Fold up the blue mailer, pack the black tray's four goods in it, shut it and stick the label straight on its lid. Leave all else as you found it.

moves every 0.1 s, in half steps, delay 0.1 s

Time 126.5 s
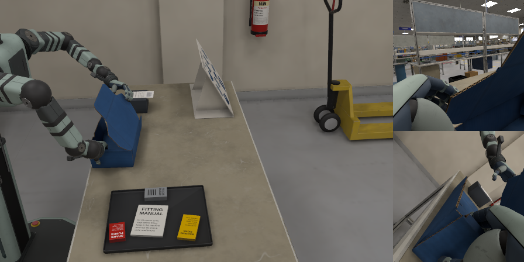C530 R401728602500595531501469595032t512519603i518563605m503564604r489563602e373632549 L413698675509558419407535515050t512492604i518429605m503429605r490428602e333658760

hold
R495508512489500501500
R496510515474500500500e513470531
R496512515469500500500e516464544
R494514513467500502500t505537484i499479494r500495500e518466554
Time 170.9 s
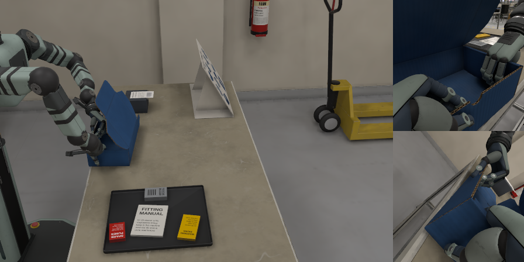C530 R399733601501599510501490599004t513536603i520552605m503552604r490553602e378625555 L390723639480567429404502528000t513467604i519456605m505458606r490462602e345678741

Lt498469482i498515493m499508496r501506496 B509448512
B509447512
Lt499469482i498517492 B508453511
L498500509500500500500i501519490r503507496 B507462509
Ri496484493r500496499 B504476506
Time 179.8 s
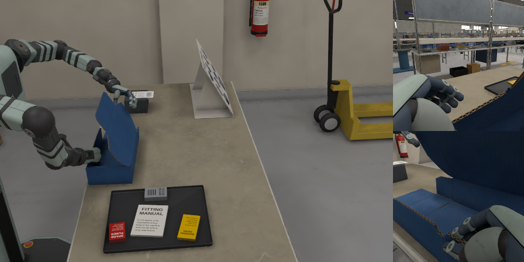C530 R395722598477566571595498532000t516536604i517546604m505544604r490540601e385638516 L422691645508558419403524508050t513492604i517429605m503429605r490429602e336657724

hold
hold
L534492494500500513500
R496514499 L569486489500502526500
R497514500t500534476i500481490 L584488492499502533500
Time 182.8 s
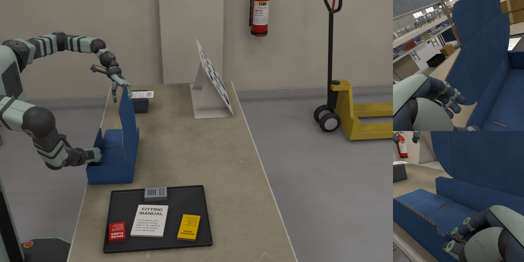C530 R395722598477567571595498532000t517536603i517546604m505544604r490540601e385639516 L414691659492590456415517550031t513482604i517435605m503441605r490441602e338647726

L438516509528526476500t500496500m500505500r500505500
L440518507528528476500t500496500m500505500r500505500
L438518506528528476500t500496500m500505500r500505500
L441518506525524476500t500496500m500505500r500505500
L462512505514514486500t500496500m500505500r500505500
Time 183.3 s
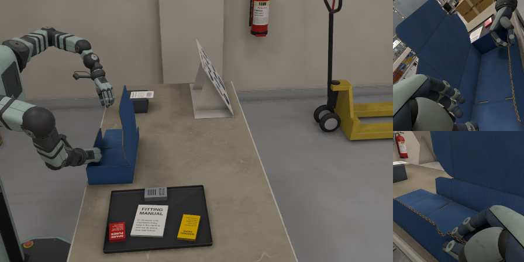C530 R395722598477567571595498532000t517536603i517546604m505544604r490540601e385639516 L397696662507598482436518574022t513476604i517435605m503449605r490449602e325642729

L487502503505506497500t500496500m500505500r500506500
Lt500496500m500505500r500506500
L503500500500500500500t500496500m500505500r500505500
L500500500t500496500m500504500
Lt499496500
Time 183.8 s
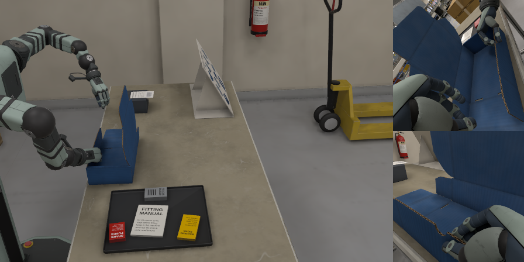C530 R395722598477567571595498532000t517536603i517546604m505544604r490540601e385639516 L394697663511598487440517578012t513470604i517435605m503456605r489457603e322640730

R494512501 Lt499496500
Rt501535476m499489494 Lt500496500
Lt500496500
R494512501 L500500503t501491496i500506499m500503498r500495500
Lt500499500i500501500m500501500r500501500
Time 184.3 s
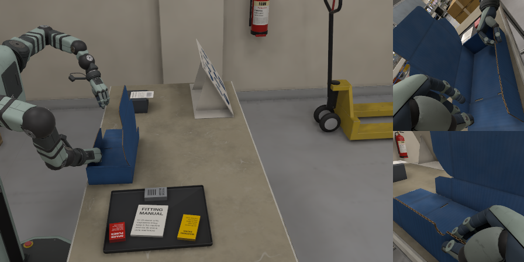C530 R395723598477567571595498532000t518536603i518545604m507545604r490540601e385639516 L394697663511599486440517578006t513465605i517435605m503458605r490457602e322640730

Lt500499500i500504500r500501500
R494512501 Lt499501501i500504500
hold
R493514502499500502500 Li500504500
R492514501500500497500 Li500504500
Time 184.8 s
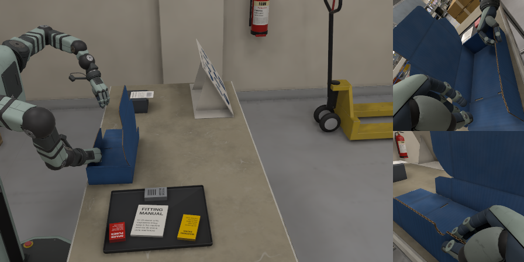C530 R395723598478567571595498532000t518536603i518545604m507545604r490540601e385639516 L394697663511598486440517578001t513463604i517441605m503458606r490457602e322640730

R489512501499500494500t502535475 Li500504500
R489512501498500496500 Li500504500
R489514501497498497500 Li500504500
R490514502497498500500t501534476i499480489 Li500504500
Li500504500
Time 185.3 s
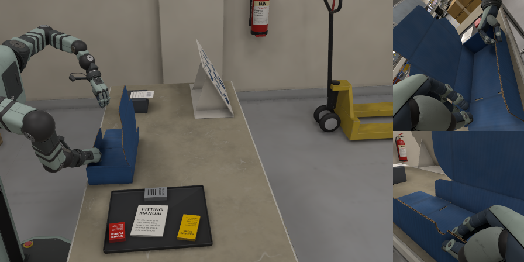C530 R395723598481567571595492532000t518537603i518546604m507545604r490539601e384641515 L395697663511599486440517578000t513463604i517447605m503458606r490457602e322640730

Li500504500
Li500504500
Li500504500
Li500505500
L484512482498502499500i500505500
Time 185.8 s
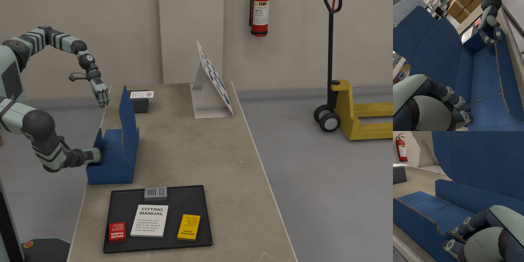C530 R395723598481567571595492532000t518537603i517546604m507545604r490539601e384641515 L395697663511599486440517578000t513463604i517453605m503458606r490457602e322640730

L458534453497506497500t500499500i500502500
L441548433497510497500t500495499i500502499m500501499
L438554428497510497500t500495499
L450560441497508497500t500496499
L468568463
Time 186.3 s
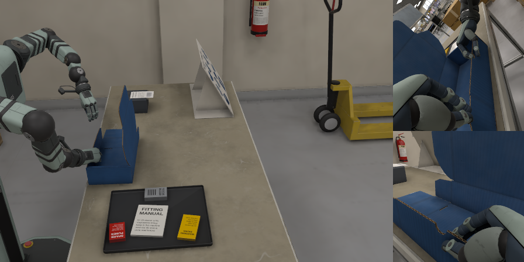C530 R395723598481567571595492532000t518537603i517546604m507545604r490539601e384641515 L382709648511598484445520581000t513463605i518454606m503458605r490457602e323644730

Rt500534477 L493566484498504499500e518542491
L518556500498506499500
L542536506499508502500
L563512505500510500500
L571500496500512500500
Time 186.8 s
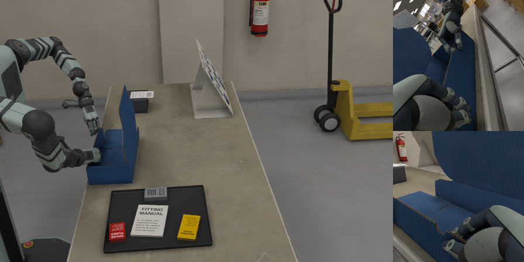C530 R395723598481567571595492532000t518537603i517546604m507545604r490539601e384641515 L387723646510598482451521584000t513463605i518454606m503458605r490458602e329653727

L571496483500514500500
L569496476500514500500
L567496475500512500500
L551496467500518500500
L523496449500528500500e560518459
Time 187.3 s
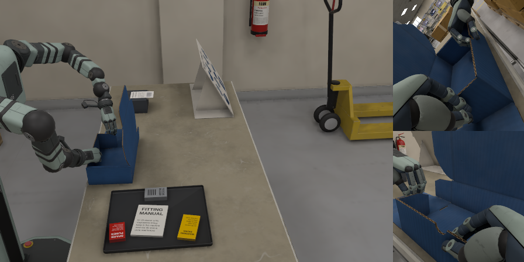C530 R395723598481567571595492532000t518537603i517546604m507545604r490539601e384641515 L406722640508598480462521590000t513463605i518454606m503459605r490458602e346658720

L500498440500534500500
L483500442500536500500
L470500452501538498500
L458500460500538500500
L463500472500528500500
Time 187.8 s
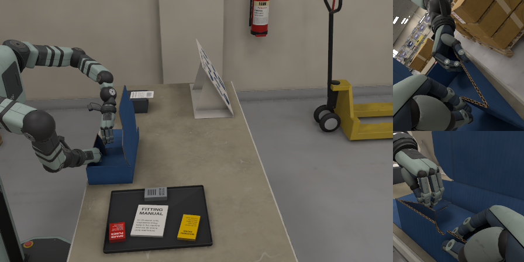C530 R395723598481567572595492532000t518537603i517546604m507545604r490539601e384641515 L403722626502598479494521598000t513463605i518454606m503459605r490458602e360661710

L482500488500514500500
L504500514500496500500
L527500546500476500500
L538498570500464500500e458498535
L535496580498462499500e450498539
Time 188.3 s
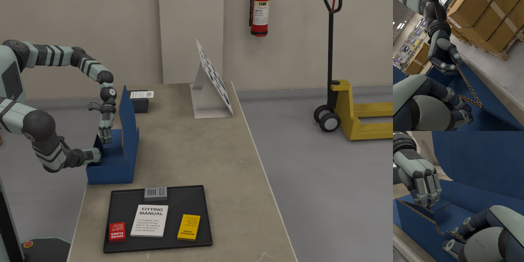C530 R395723598481567572595492532000t518537603i517546604m507545604r490539601e384641515 L404722629502598479492521598000t513463605i518454606m503459605r490458602e360660710

L520496586496464499500
Rt499533478 L500492591488466498500
L509492583484472497500
L545496568481478498500
L576500549482484500500
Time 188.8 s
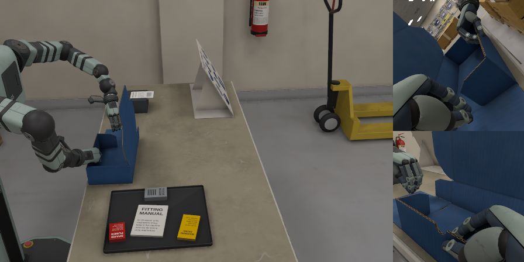C530 R395723598481567571595492532000t518537603i517546604m507545604r490539601e384641515 L408720650509596474465528589000t513463605i518454606m503459605r490458602e343657722

L589504537480488502500
L593504532482488500500e550528464
L591504534483488502500
L575504513485490503500
R492512501 L554502475490492500500
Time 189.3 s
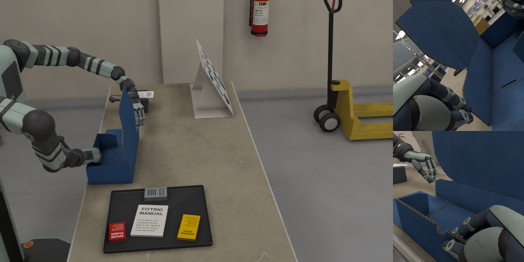C530 R395723598481567571595493532000t518536603i517546604m507545604r490539601e384641515 L434721662513589457453544577000t513463605i518454606m503459605r490458602e353661715

Rt501535476 L518502456494494498500
L478504461
L449506471
L434504477500500500500
L436502468502500501500e461508522
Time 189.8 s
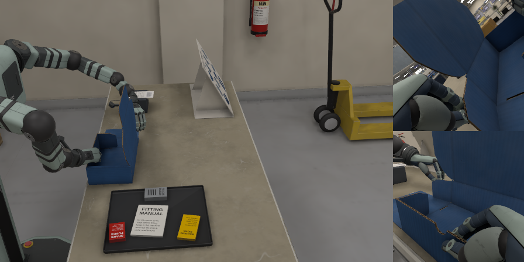C530 R395723598481567571595493532000t518537603i517546604m507545604r490539601e384641515 L432722652515587454451547573000t513463605i518454606m503459605r490458602e354665713

R492514501 L447500451t501491497i500506498m501502499e473512511
L458498437506500505500t503478489i499513494m501506497e496508499
L473496429515500510500t505467479i498520489m501510494e519504487
L485494423520502514500t505467478i498521489m501510494
L495496421521502515500t506467476i498522488m501511494
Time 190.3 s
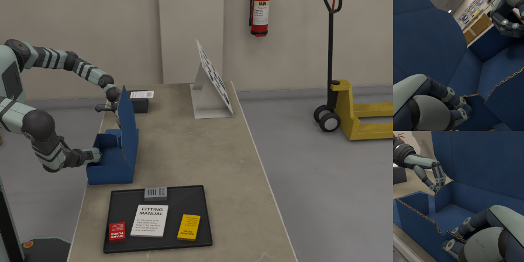C530 R395723598481567571595492532000t518537603i517546604m507545604r490539601e384641515 L421722639511591459449540576000t512458603i518455605m504459605r490458602e349667715

L513498428524500515500t506470478m501510494
L535498441527500517500t505483489i498513493m501506497
L537498461523500513500t504490493i499510495m500501499
L520498482511500506500t502496498i500506497m500499501
L502498520503502497500t501504503i501500499m500496502
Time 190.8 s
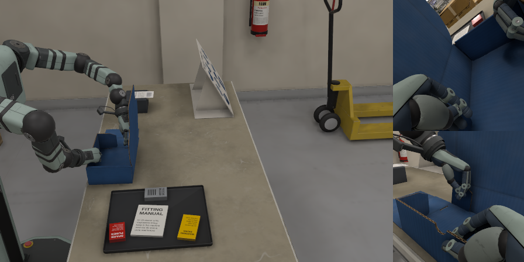C530 R395723598481567572594492532000t518537603i517546604m507545605r490539601e384641515 L425722622497598480445514582000t511448598i517460603m504466601r491463600e367664701

L494500560499504489500t500510506i502497500m499494503e467500537
L490502588499504486500t499511506i500496500e447498555
L483500593497506485500m499495502e443492557
L476496589499510486500t498513505i500498501m499495503
R492514501 L470490584502514488500t498512504i501498501
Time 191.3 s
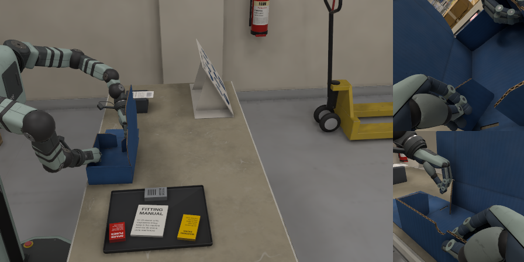C530 R395723598481567572595492532000t518537603i517546604m507545605r490539601e384641515 L423722640507598480451521584000t512450601i519457603m503463602r490458602e358663711

L463482576507518495500i501498501
L454476568512524502500t497513504i501498501
L449472565513526506500
L446470562515528507500i501498501
L456476547513522506500m500495502
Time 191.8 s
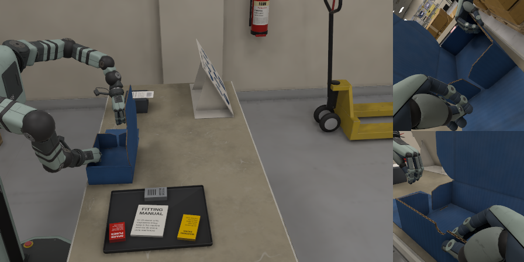C530 R395723598481567572595492532000t518537603i517546604m507545605r490539601e384641515 L411716660505599487469513594000t512451601i520456604m503463603r490458602e348653721

L479488522t496513503i501498501
hold
L500500500t496512503
Lt496509502i501499500m500496502
Lt495511503i501496501
Lt494525507i503482504m499484505r499495501
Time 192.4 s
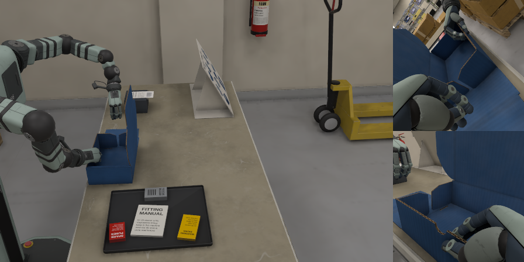C530 R395723598481567572594492532000t518537603i517546604m507545605r490539601e384641515 L407714664502600492476509597000t513452600i521457604m504463602r490458602e346649722

Lt494549505i504459502m498459505r498476503
Lt494568496i504442491m498436496r498452497
Lt498558485i499451484m500443486r499445488
Li496471484r501456483
Lt503518489i496489492m501486492r502476487
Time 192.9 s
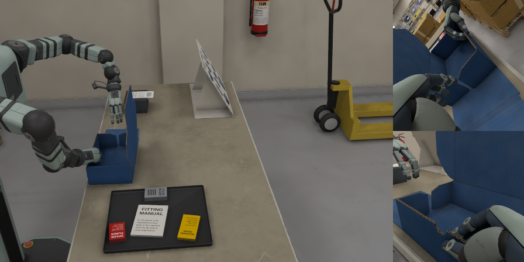C530 R395723598481567572594492532000t518537603i517546604m507545605r490539601e384641515 L407714664502600492476509597081t508521598i525395596m502399598r487405598e346649722

Lt505508494i496497497m501494495
Lt503504495i497499498r501497497
Lt500503496
R492512501 L493502518500502500500t499499500i499503501m500502502r500502502e496506502
R492508501 L484508551504506501500i499503502
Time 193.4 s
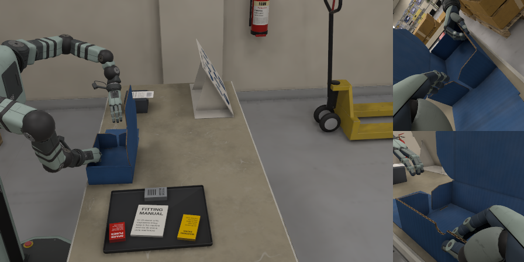C530 R395723598481567572594492532000t518537603i517546604m507545605r490539601e384641515 L407714665502600492476509597081t511531589i519390590m503389591r489390588e346649722

R492506501 L476514573506510502500t500498502
L475514581504510501500t501499501
L474514579506510499500i499500500
L474512579507510501500i499500500
R496500502499500507500 L475516575506510502500t501500500
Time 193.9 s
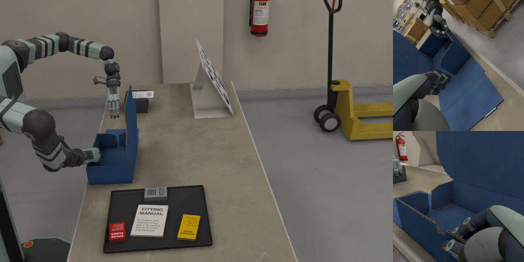C530 R395723598481568571595493532000t518537603i517546604m507545605r490540601e384640515 L401718685501600497485504599081t512529592i518393592m503392593r489392590e340647725

R502488501497500516500 L479524566504508501500
R509474502497500523500 L485536547504506501500
R516466500498500527500 L491548524
R518466500498500527500 L496556505e519528490
R520468498497500526500 L498556496e516534487
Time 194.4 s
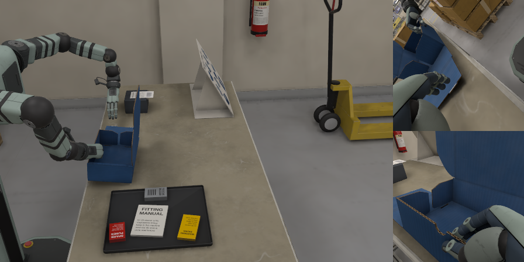C530 R397717599469564570594510532000t518536603i517546604m507545605r490540601e385631517 L397728699500600499490500600081t513529592i518393592m503392593r489392590e341648725

R514476499498500519500 L499544486e513522490
R505490497498500509500 L498520475e504510495
L500502466
L501494462
R492504501501500496500 L501490464498500499500
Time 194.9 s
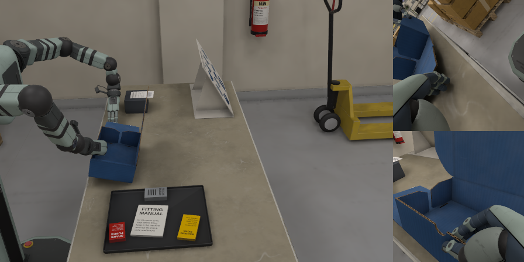C530 R400713598463562569593521531000t517536603i517545604m507545605r490540601e384623518 L397735694500600500490500599081t513529592i518393592m503395595r489392590e343652723

R485516503503500487500i499482490 L501482477494502498500
R479528503504498480500 L500470484493502499500m501496498
R476534504505498475500 L498454480493500499500m501497498
R477534502503500474500 L498450477493500499500
R479532501503500474500 L498454477494502501500
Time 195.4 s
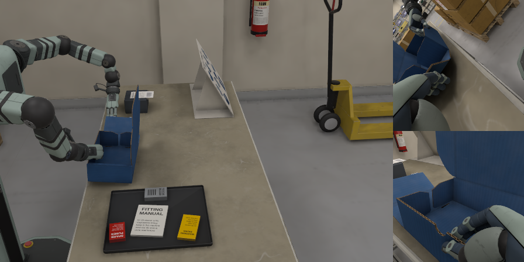C530 R396719598473566570595505532000t517536603i518545604m507545605r490539601e385631517 L398728688501600494490506599081t513529592i518393592m503392593r489392590e341651724

R484524497502500481500 L498468483
L499484492498500499500
hold
R497508497
hold
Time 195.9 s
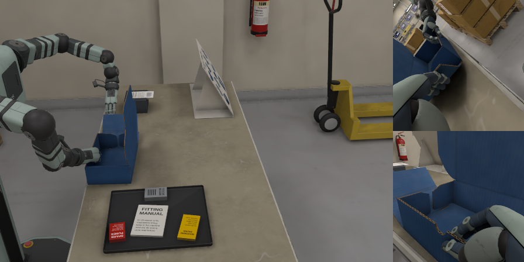C530 R395722598481568571595493532000t518536603i518546604m507545605r490539600e384640515 L398722686501600491490509599081t513529592i518393592m504392593r489392590e340648725

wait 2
L498498496
L499496494m500500499
L498498496m500500499
Lm499500500
Lm500499500
hold
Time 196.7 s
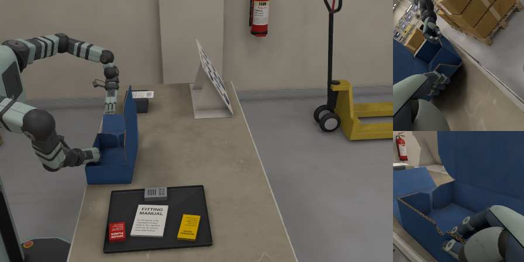C530 R395722598481568571595493532000t518536603i518546604m507545605r490539600e384640515 L398722685501600491490509599081t513529592i518393592m503392593r489392590e340649725

R496510499
R496512499 Lm500500501
hold
hold
hold
R497512497 L507482479486502499500t500497503i500505504m500504503r500505503
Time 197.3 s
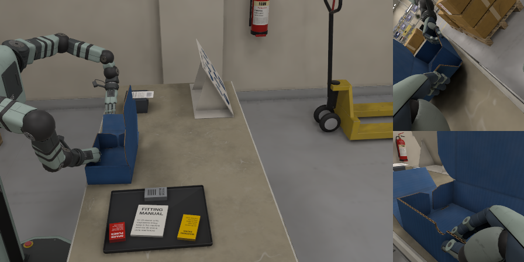C530 R395723598481567571595493532000t518536603i518546604m507545605r490539600e384641515 L398722685501600491490509599081t513529592i518393592m503392594r489392590e340649725

L512464458470504499500t500493505i500508506m500508505r500508506
L510460444464504496500t500490507i500511508m500510507r500511507
R496514499 L505466434464502496500t500490506i500511507m500510507r500511507
Rt502535476i498480489m497487493r500498500 L503474427463500498500t500493504i500512506m500510506r500511506e494526495
L503484424463500498500t500495503i500511505m500510504r500511504e496534492
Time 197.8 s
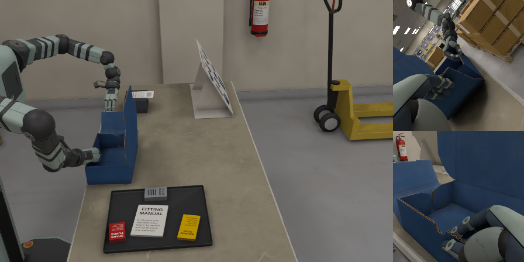C530 R395723598481567571595493532000t518536603i518546604m507545605r490539600e384641515 L400714673503594467493533594081t513520599i518403600m503404602r489403598e340650725

L503494424463500498500t500495502i500511503m500511501r500511502e499536489
Rr501499500 L503500424464500496500t500494503i500508502m500505500e501542486
L501508426466498498500t500493503i500502500m500504500r500505500
L502514429470498499500t500491502i500501500m500502500
L501514436481500498500t500496501i500502500
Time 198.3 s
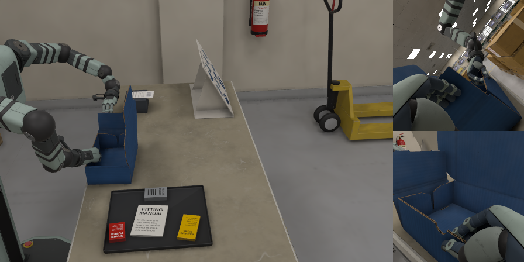C530 R395723598481567571594493532000t519537603i517546604m503543604r490539601e384641516 L401712654505579439494561579081t513512603i517418606m504417605r489417602e341661722

Rt501534476r500498498 L502512444t500482503i500512501m500507500
L504508454504500501500t501468502i500519501m500511500
L505504460510500500500t501468501i499518500
L504498467510498500500t500510498i500492499m500495500
L502496473510498500500i500484498
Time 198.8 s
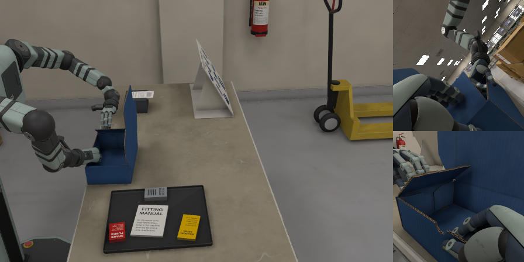C530 R395723598481567572594493532000t519537603i517546604m503543604r490540601e384641516 L402714637505573432495568573038t513480607i518432607m504428605r489418602e345667717

L501496483507500501500t499525497i500480498
Lt500511498i500490498m500497500
Rt500534476r501497499 L498500499503500500500t500503499i500501500m500498500
Li500505501m500498500
Lm500498500
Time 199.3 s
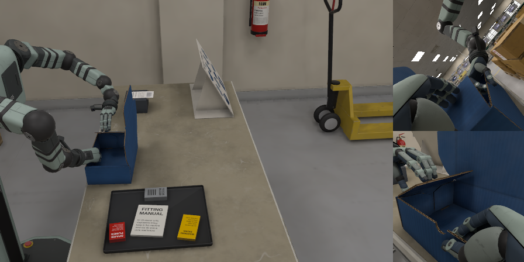C530 R395723598481567572594493532000t519537603i517546604m503543604r490539601e384641516 L402714634505576436494565576074t513503604i518414605m504420605r489418602e346666717

L498502499503500500500t500498500m500501500r500503500
L498508496514500501500t500495500i500505500m500506500r500506500
L495514493529502503500t500492500i500508500m500510500r500509500e517492496
L497514495537502502500t500490500i500510500m500513500r500510500e521488494
L498512496539500503500t500495500i500510500m500511500r500506500
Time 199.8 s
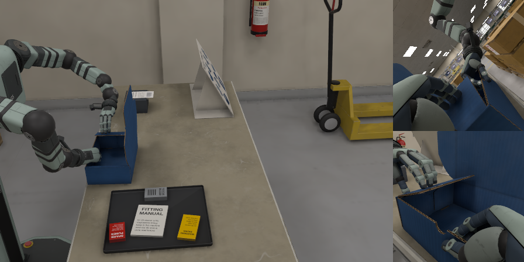C530 R395723598481567572594493532000t519537603i517546604m503543604r491539601e384641516 L402715633504583444494556583063t513498604i518423606m503422605r489424602e347665717

Rt499534477r500497498 L500512497539500503500t500495500i500504500m500505500r500505500
L498512499537500502500t500496500i500504500m500505500
L500512500537500502500t500490500i500504500m500503500
L500512500537500502500t501475496i500514498m500508499
L500514500537500502500t502475495i500515498m500509499r500504500
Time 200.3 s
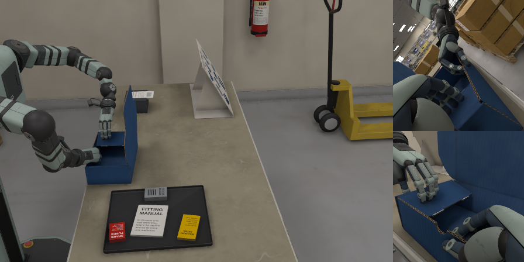C530 R395723598481567572594493532000t518537603i517546604m503543604r490539601e384641516 L402719633502597476493524597045t513488604i517431606m503430605r489432602e355661714

L500516500534500502500t500506500i500499500m500502500r500500501
L498510499522502502500t499514501r500499500
Lt499517501i500493500
L499502502t500507501m500499501
Rt498534477m502488493 Lt500501500
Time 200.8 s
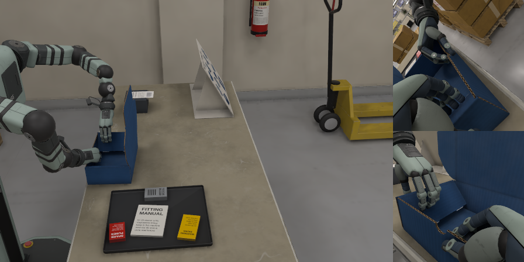C530 R395723598481567572594493532000t518537603i517546604m503543604r490539601e384641516 L402721634500600500493500600043t512488604i518432605m503432605r489432602e362658709

L498502499500498500500t500496500i500501500m500499500r500502500
R494514498497500497500 L497510497504498501500t500494500i500505500m500501500r500505500e502510494
R493514496497500495500m502487492r500498499 L496520499507498501500m500501500e506514489
R490514497497500495500 L496526499510498500500t500495500i500499500m500501500r500499500
R490514497497500495500 L498526499514500501500t500496500i500498500m500499500r500498500
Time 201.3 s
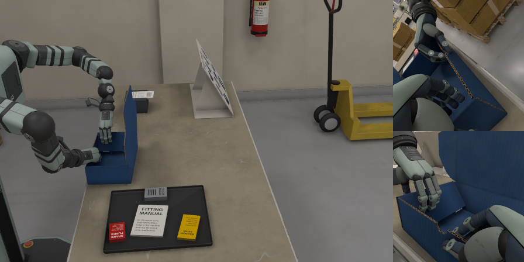C530 R395723598483568572594490532000t518537603i517547604m502543604r490539601e384642515 L402723634500600503492497600041t513486605i518434605m503431605r489435602e363659708

Rt497533477i499478488m501489493 L500528500514504501500t500501500i500501500m500501500r500500501
L500526503512506502500t500495499i500506500m500503500r500501500
R491512498 L500516503507504501500
Rm502487492 L499504502503502500500t500494499i500505500m500503500r500501500
Lt500496500i500505500m500503500r500501500
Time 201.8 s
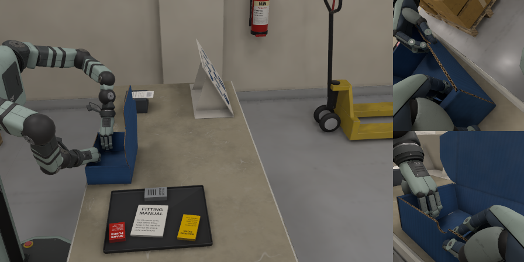C530 R394723598485568572594487532000t518538603i517547604m502543604r490539601e384643515 L402730634499599514495486599034t513481604i518435605m503433605r489434602e367660704

Lt500497500
Rm501489494 Lt500497499i500505499m500503499
L499500502t500497499i500506499m500503499r500501500
Ri499477487m501488493
Rt497532478m503486491 Lt500497500i500506500m500503500
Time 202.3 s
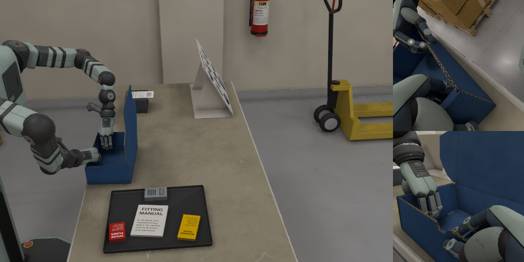C530 R394723598485568572594487532000t518538603i517547605m501543604r490539601e384643515 L402730634499599514495486599027t513476603i518437605m503436605r489435602e367660703

Lt500496499r500501500
Rm501489494 Lt501494499i499507499
Lt501492498i499508498m500503499r500502500
Rm501488493 Lt501491498i499509498m500504499
Rm503486491 Lt501490497r500502500
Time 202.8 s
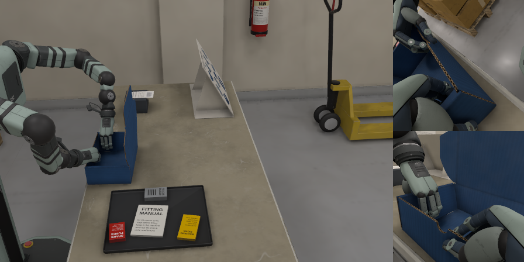C530 R394723598485568572594487532000t518538603i517547604m501543604r490540601e384643515 L402730634499599514495486599025t513475603i518439605m503437605r489437602e367660703

Ri500477488m502487492 Lt501489497i500510498m500504499r500502500
Rm500489494 Lt501488496m500504499r500502500
L499500502494500501500t501487496i500511498m500505499r500502500
Rt496532478i500478488m499490495 L497498503487500500500t501486496i500512498r500502500
Rm498491496 L498496506478500498500t501485495i499512497m500505499r500503499
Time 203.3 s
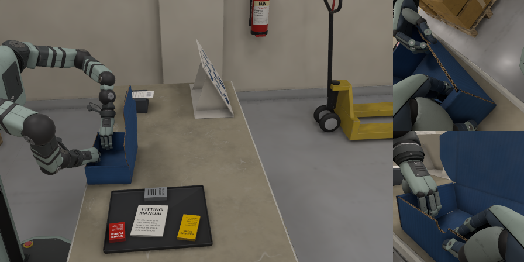C530 R394723598485568571594487532000t518538603i516547604m506545605r490539601e384643515 L402730634499599512495488599024t513475603i518439605m503438605r489439602e366660704

Rm499490495 L498494506470500499500t501483495i499513497m500506499
Ri500477488m501487493 L498494506467500499500t502483494i499514497r500503499
L499494507468500497500t502482493i500514496m501506498e468516520
Rm500488493 L499494507470498499500t502480492i500515496m501507498
L501494506473498498500
